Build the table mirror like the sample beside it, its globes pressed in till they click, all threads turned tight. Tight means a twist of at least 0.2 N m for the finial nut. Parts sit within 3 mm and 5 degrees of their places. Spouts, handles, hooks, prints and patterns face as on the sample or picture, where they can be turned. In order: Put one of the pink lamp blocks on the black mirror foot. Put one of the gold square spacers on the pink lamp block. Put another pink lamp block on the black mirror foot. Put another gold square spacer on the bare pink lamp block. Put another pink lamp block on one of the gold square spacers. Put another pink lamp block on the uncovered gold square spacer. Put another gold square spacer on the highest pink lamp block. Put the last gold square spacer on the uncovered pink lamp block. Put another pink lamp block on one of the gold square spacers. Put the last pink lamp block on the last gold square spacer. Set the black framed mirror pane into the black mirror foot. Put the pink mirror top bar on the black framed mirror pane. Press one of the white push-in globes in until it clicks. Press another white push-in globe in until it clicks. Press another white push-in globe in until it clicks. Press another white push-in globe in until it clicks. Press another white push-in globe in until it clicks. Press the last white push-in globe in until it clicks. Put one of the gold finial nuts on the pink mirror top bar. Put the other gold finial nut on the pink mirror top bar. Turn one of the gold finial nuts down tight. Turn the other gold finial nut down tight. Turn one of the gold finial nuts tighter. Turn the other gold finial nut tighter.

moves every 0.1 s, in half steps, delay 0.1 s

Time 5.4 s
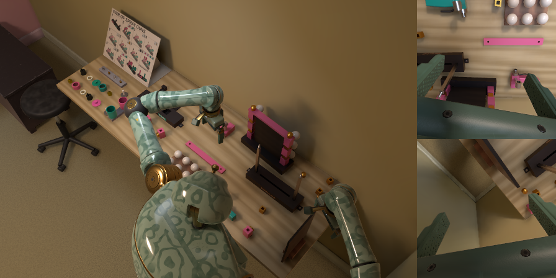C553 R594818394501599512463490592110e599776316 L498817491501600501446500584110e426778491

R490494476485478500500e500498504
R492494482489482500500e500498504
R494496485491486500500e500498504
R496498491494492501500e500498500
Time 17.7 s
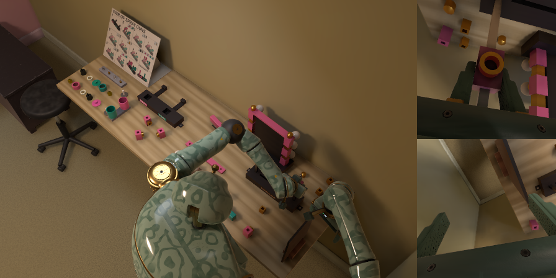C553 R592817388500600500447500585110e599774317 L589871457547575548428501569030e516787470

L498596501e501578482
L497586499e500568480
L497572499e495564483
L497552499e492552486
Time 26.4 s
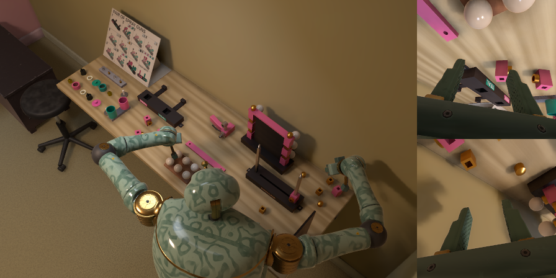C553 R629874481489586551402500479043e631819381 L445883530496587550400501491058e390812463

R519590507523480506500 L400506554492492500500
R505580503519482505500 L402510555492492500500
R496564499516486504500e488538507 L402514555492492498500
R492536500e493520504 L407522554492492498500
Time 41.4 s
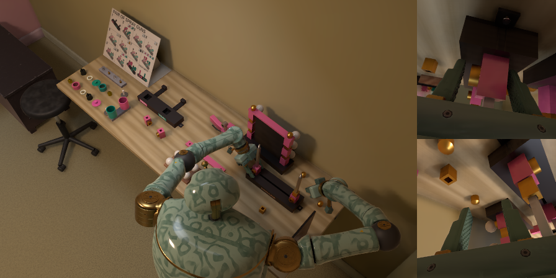C553 R605879460484585550405500469041e633798372 L550897491549574454568500573057e467840472

R537510509486538499500e500518518 L484472517e490484508
R535508508486538499500e499518520 L472460530501500502500e484472515
R535510507486536499504e499518522 L457454541503502505500e477468519
R535510508485536501500e499520522 L439456541507502506500e455474524
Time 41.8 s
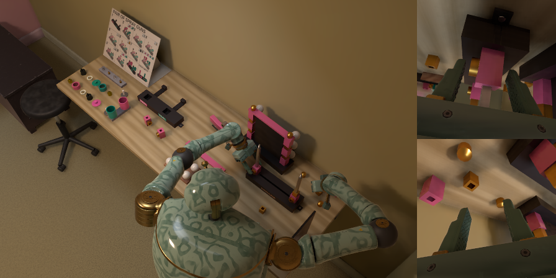C553 R613881462498590543400500496045e633801375 L547892494549574454568500573057e465837474

R535510508485536503500e495512528 L420464534508504508494e433476523
R532510506485538503500 L402476515508504510500e407482521
R532510506487538503500 L393486499508504510495
R533510508487536503500 L388496485510504511500
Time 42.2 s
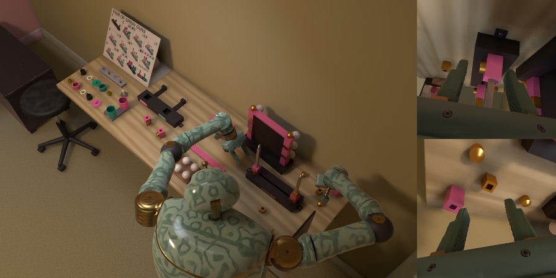C553 R620883464507594532403499523049e632804381 L531885501544579458570500572051e451832478

R533510508486536505500 L388504477510504511497
R532510506486536505500 L388510471508504510500
R530512505488538507500 L389516467508504510500
R529514507490538508500 L392522460508504510500
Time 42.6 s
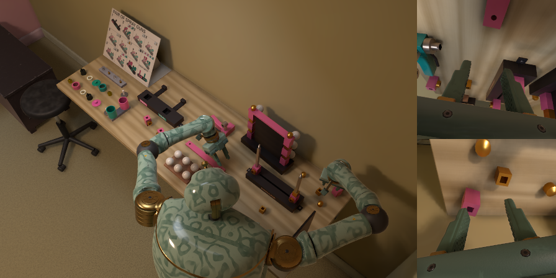C553 R627886466510597520412499548049e629803389 L508885498537585463571499570042e427831478

R529514507490536508500 L397526457508504510500
R529514507489536510500 L404534454510504511500e416492463
R527514507489536510500 L413540452510504509500
R525518506489536510500 L431540454506504508500
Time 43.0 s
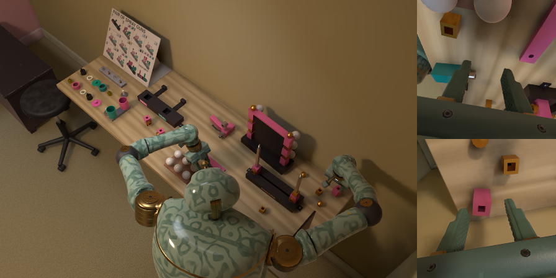C553 R633889467508599510428499570049e626805396 L486891490530590469573499568042e407830471

R521522505492534508500 L449536463504502507500
R515520506494530509500 L474522479
R510516502496524507500
R504508501 L499500498500502500500
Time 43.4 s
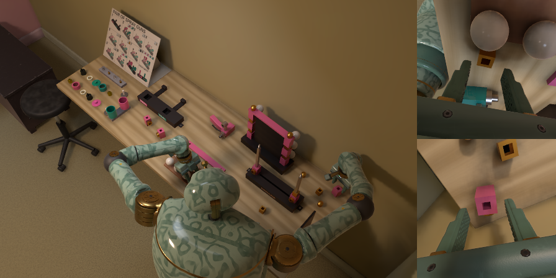C553 R638893469502600502448499585049e623810402 L475898483526593473574499567042e398830465

R500502500500504500500 L500498500
hold
hold
R500512498 L500510498
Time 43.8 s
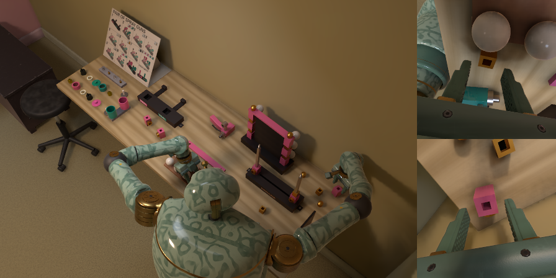C553 R638894469500600501453499588049e622811404 L475898482526593472574499567042e398830465

R502524499 L501522496
R500536498 L503532495
R500540500 L503534495
R500536500 L503530497
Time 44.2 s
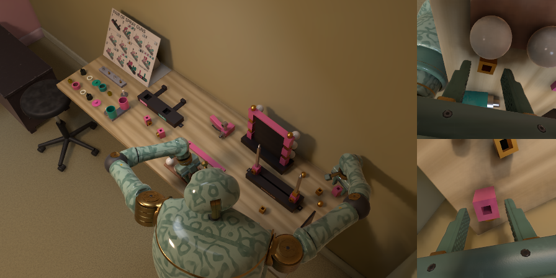C553 R638899469500600501453499588049e622814405 L476902482526593472574499567042e399832465

R500526500 L503524497
R500514500500500500500 L500514498
hold
hold
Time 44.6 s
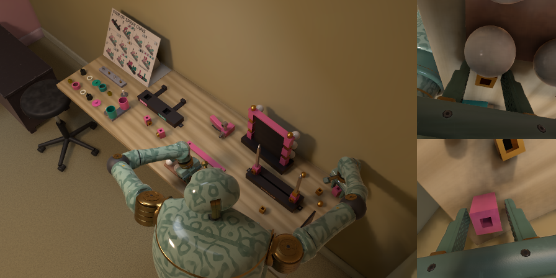C553 R638905469500600501453499588049e620818406 L476907481526593472574499567042e400835465

R500498498500500500460 L500498498500498500460
R500498498500500500460 L500498498500500500460
R500498500500500500460 L500498500500500500475
hold
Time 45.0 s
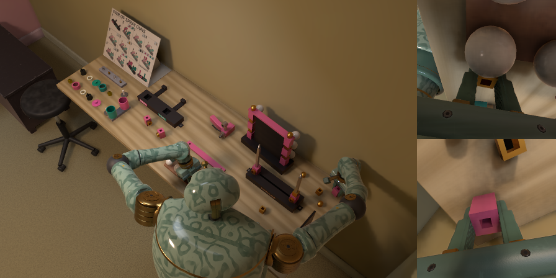C553 R638905469500600501453499588030e620818406 L476907481526593472574499567022e400835465

R498496500 L500496500
R499484498 L500480498
R499468498500496500500 L502458499
R499458498500488500500 L510432500
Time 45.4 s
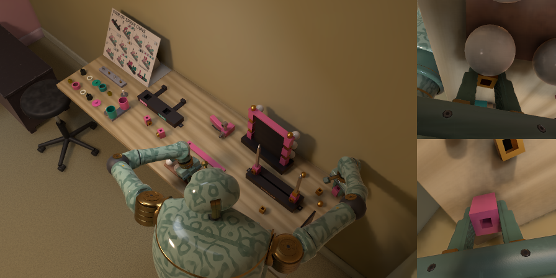C553 R638904469500600501453500588030e620817406 L476906481526593472574499567022e400834465

R498456500500478500500 L522416503500498500500
R496460499500470500500 L538404505
R494464499500464500500 L554404507498498500500
R492466498500462500500 L566406510498498500500
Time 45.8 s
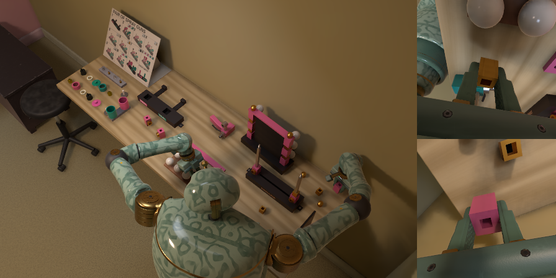C553 R638895469500600501441499581030e622813403 L481889482526593473573499568022e400828467

R490466498500462500500 L573412512500498500500e560458541
R489468495500460500500 L582416512500498500500
R488468497500460500500e504480491 L585422512500496500500
R486470497500460500500 L587426513
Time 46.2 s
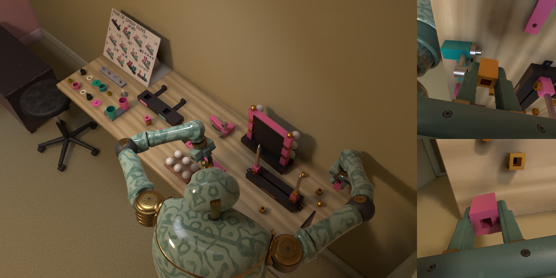C553 R636889469500600501420500561030e624810400 L495871484526593473572500569022e412820475

R484470496500462500500 L589428513500496498500
R485470494498462501500 L591432514
R484468496498462501500 L595434515
R483470496500460500500 L597438515500498500500
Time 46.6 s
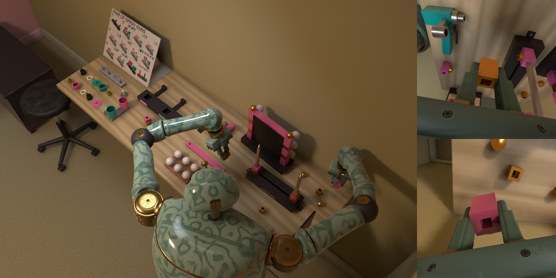C553 R633882468500600501407500536030e625806398 L514856487527592473571500571022e430812481

R481472495500460500500 L597442515502496500500
R483472494500462500500 L601448514502496499500
R483472496500462500500 L600458514500496498500
R481472495500462500500 L585474514
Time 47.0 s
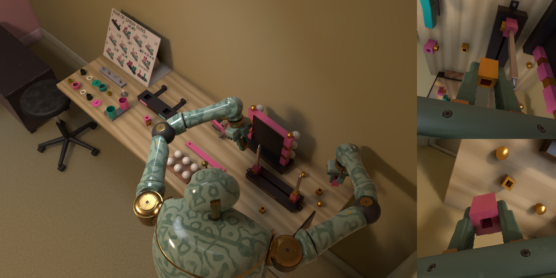C553 R629876467500600501400500508030e626804396 L535844490527593473570501572022e452804481

R479472495500462500500 L566486510502498499500
R479472495500462500500 L535494507502498499500
R481472495500462500500 L512498503
R486482497500476500500
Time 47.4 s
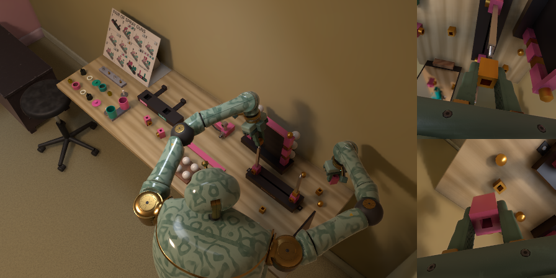C553 R625871466500600501402500480030e627803394 L549840492527593474569500573022e469801477

hold
hold
hold
R491488496500484500500e500492500
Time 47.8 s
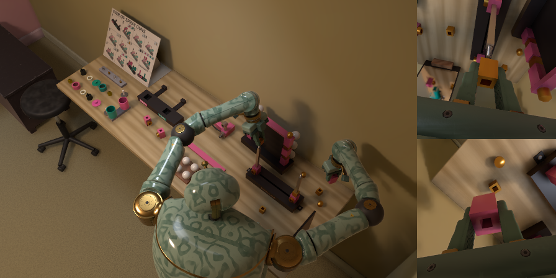C553 R624869466500600501405500469030e627802394 L549840492528592474569500573022e469801477

R483478496500468500500e500488500
R479472495500460500500e500490498
R479474495500460500500e500494498
R479472493500462500500e500492498
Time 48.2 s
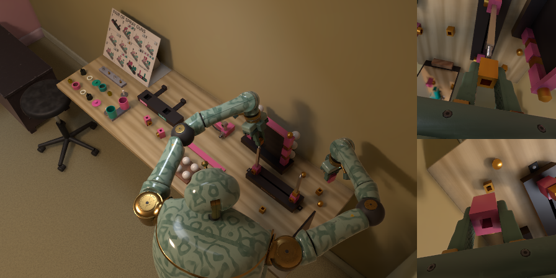C553 R620865465500600501414501449030e627801393 L549840492528592474569500573022e469802477

R477474492500462500500e500494498
R477474494500462500500e501494496
R477476494500462502500e498490500
R477476494500460500500e498490500
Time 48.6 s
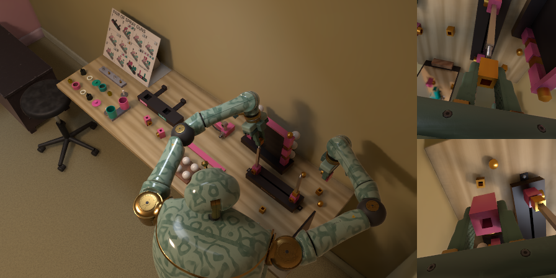C553 R616860464500600501431501427030e627799392 L549840492528592474569500573022e469802477

R477474494500460500500e498490500
R477478492498462500500e500498500
R477474494500462500500e500496502
R477476494500462500500
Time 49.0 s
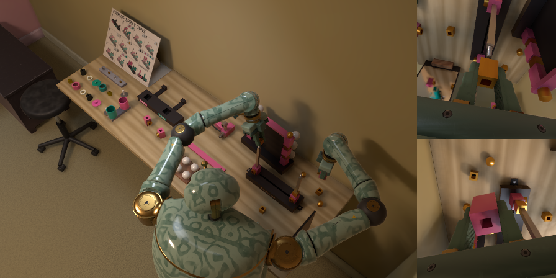C553 R611855463500600500455500411030e627797392 L549840492528593474569500573022e469801477

R475474494500460500500
R475476492500460500500
R475476494500462500500
R475478494500462502500
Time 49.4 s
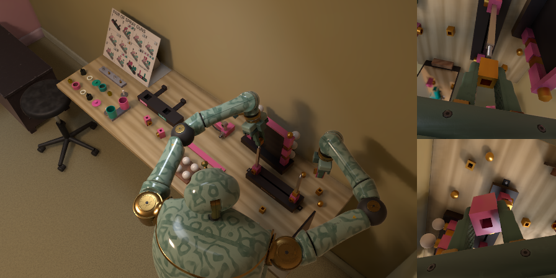C553 R606850462500600501482501402030e627796392 L549840492528592474569500573022e469801477

R475478494500462500500
R475478492500462500500
R475478492500460500500
R473478493500460500500
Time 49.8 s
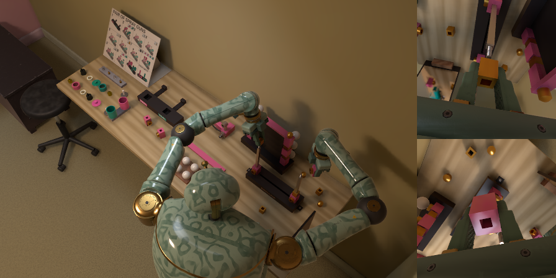C553 R601845460500600501510501401030e627795392 L549840492528592474569500573022e469801477

R473480493500462500500
R473480493500462500500
R473480493500462500500
R471480493500460500500
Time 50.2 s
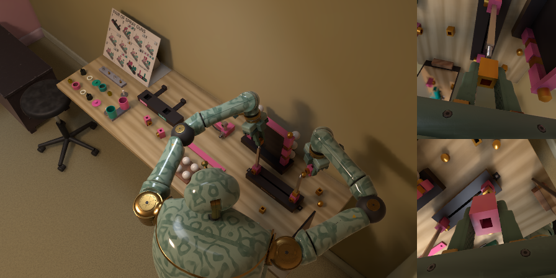C553 R596841459500600501538501408030e626795393 L549840492528592474569500573022e469801477

R471484493500460500500
R471486491500462502500
R473490491500464500500
R475494494500470500500
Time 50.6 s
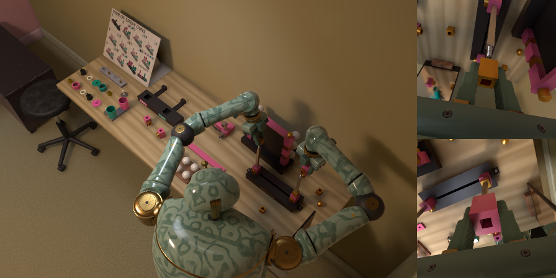C553 R590838458499600501562501422030e625794395 L549840492528592474569500573022e469801477

R479498495500476500500
R488500497500486500500
R497498497
hold
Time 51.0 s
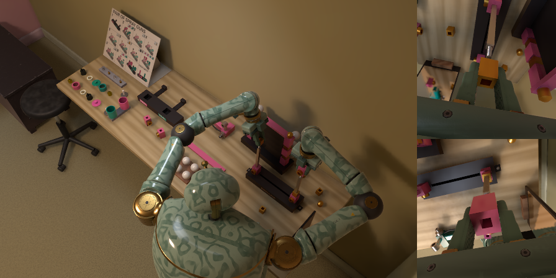C553 R586838457500600501573500432030e625794396 L549840492528592474569500573022e469801477

hold
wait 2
R500506500500500500506 L500506500500500500507
R498514500 L500514500
R499522498 L500522500
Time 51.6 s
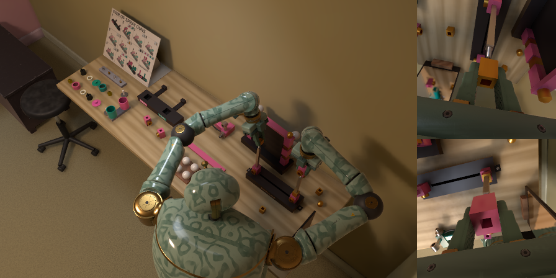C553 R586839457500600500573500432030e625795396 L549841492528592474569500573022e469802477

R500530498 L498528500
R500536498 L499536498
R498540500 L499540498
R498542500 L500540500499500498500
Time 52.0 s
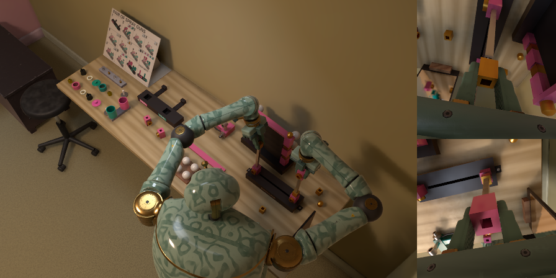C553 R586845457500600500573500432030e625798396 L549848492528592474569500573022e468805478

R498546500502500499500 L500540500494500492500
R500542500508500494500 L500534498487498485500
R502534500513500487500 L500528498480500479500
R503520503521500480500 L501524496477500476500
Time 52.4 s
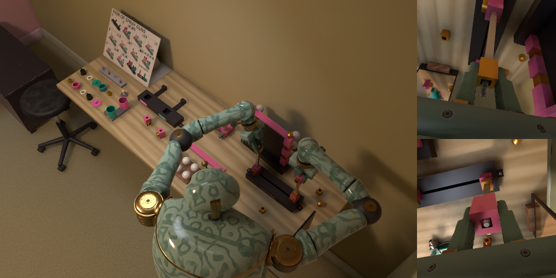C553 R586855457503600504573501432031e626804396 L549855492535588468568500573023e466812478

R503512503526500476500 L502528499476500474500e479544503
R503508503529500472500e504498493 L502542499480500479500
R503506503529500472500 L500560498487500487500
R503504503529500474500 L500580500494500492500
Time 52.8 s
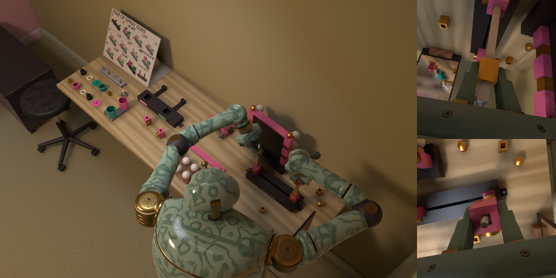C553 R587857458521595523573500432031e627805394 L550863492547576455569500573023e462822479

R503504503529500474500 L500594500
R503506503527500474500 L498588500
R503506503527500474500 L498570500
R503510503527500474500 L500546500
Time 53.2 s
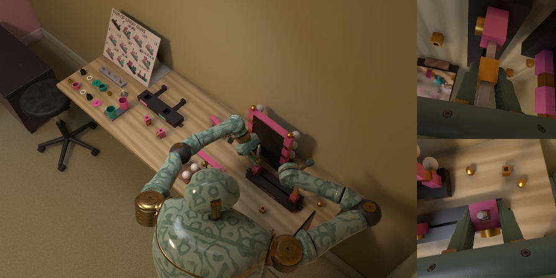C553 R588859459538583541573501432031e627806395 L550881492549574454569500573022e463833476

R501516502524500477500 L500528500
R501536502519500482500
R500556500513500489500 L500502500
R500566500
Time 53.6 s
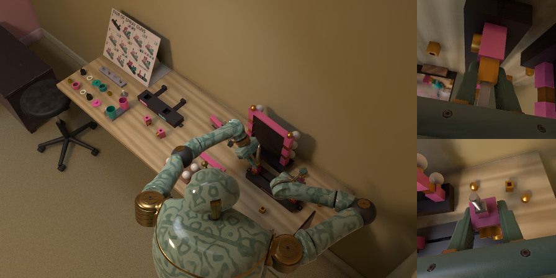C553 R588864459550568554573501432031e625811399 L550886492550574454568500573022e465836474

R500564500
R499546498
R499526498
R498512500
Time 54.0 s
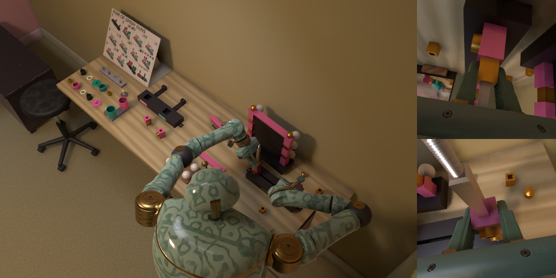C553 R588876459550567555573501432030e624819400 L550886492549574454568500573022e465836474

hold
hold
R500502498500500500516 L500500500500500500516
hold
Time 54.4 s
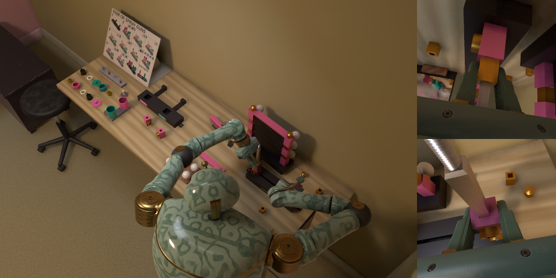C553 R588876459550567554573501432033e624820400 L550886492549574454568500573023e465836474

R500498500
hold
R495492495 L495492503
R487482487 L487480511
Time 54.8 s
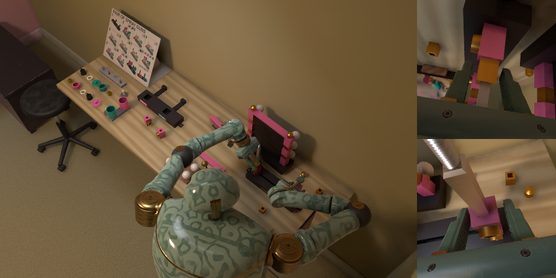C553 R588877459550567554573500432046e624820400 L550886492549574454568500573038e465836474

R480462479498500501500 L472466522501500502500
R477442476495500503500 L455458534505502505500
R483422477492502506500 L434458542510504511500e462460520
R489406485489504510500 L418464548515506516500
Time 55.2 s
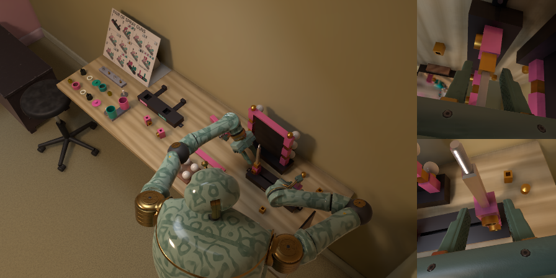C553 R584868455549569553573500432046e624816401 L543879498547576456569500572038e461833476

R496394491487504511500 L405474551520508519504
R501390494487504513500 L397486553520508519500
R511392498486504515500 L395494553520508519505
R520392503486504515500 L393498552522508522500
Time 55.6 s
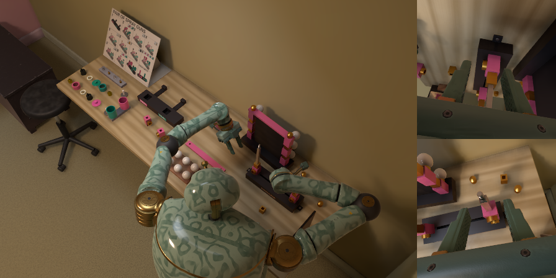C553 R584846453544577545571501430046e625801398 L523875509535587465572499569047e451825480

R533402510487504513500 L393500550522508522505e447476506
R547418520487504513500 L393502550522508520500
R561448529487504513497 L393504550522508518505
R574482536487504513500 L393506550522508518500
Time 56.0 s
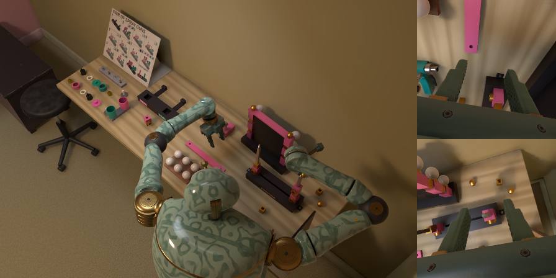C553 R592827456537586536570501428046e626791391 L501875520520596478576499564057e439821481

R575522537487504513500 L393508550522508520503
R570556533488504514500 L393510550522508520500
R559582529489504512500 L393512550522508518500
R548594524489504512500 L395514551525508516500
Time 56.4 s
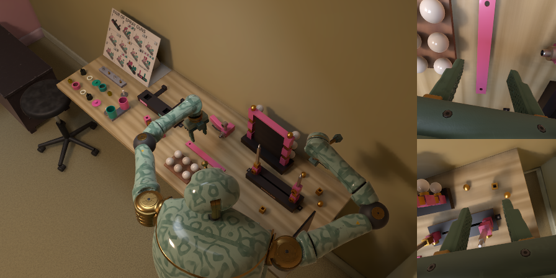C553 R607833464528592526567501426043e628797389 L478877531506600494580499560060e428820480

R538602520488504514500 L395516551525508516500e451500488
R531608516488504514500 L393518550524508518500e454500487
R524610512489504512500 L396520549525508516500
R518612509489504512500 L398526547525508516500
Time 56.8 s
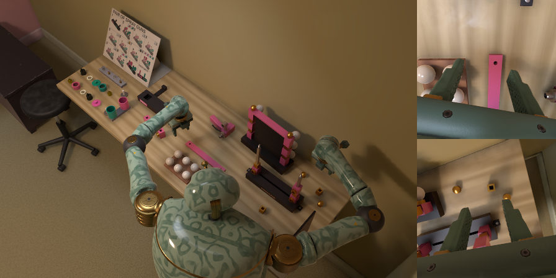C553 R615855468519597517565501424043e629808390 L456881542494599512584498555060e418821478

R513612505488502514500 L400530548525508514500
R510614502488502514500 L406538547525508514500
R506614501488504514500 L420542540523506514500
R504612501488504514500 L441542531520504511500
